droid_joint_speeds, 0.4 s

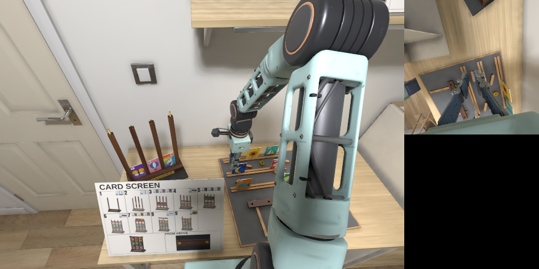R joints 14 37 14 115 -17 30 97, 470 -24 167, 0 0 -100, 100 7 0, 18. Torso joints 443. Base. Camera 0 130 830, 69 -4 -72, -5 -100 0

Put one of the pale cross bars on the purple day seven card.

[0.27, 0.13, 0.00, -0.04, -0.10, -0.08, -0.15, 0.87, 0.000, 0.000, 0.000, 0.000]
